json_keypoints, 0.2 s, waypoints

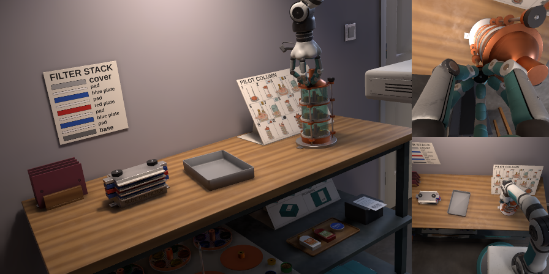R 512 78 266, 8 -13 -99, -68 -73 4, 22, tips 0 -18 144, 19 -7 146, 13 16 146, -11 17 145, -18 -5 145. Base. Camera -537 1117 515, 84 -47 -28, -51 -85 -12
{"arm": {"points": [502.8, 93.6, 384.3, 526.7, 93.8, 264.8, 497.9, 62.6, 266.5], "thumb": [0.0, -17.7, 144.1], "index": [19.0, -6.5, 145.7], "middle": [12.6, 15.6, 146.1], "ring": [-11.1, 16.6, 145.4], "little": [-18.5, -4.8, 144.9]}, "base": [0.0, 0.0, 0.000]}

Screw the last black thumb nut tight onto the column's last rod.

{"arm": {"points": [502.0, 94.5, 388.5, 519.0, 100.0, 267.7, 502.9, 57.4, 272.1], "thumb": [0.0, -20.4, 144.7], "index": [21.6, -7.1, 145.9], "middle": [13.7, 18.2, 145.7], "ring": [-12.2, 18.1, 144.9], "little": [-20.6, -5.9, 145.1]}, "base": [0.0, 0.1, 0.000]}
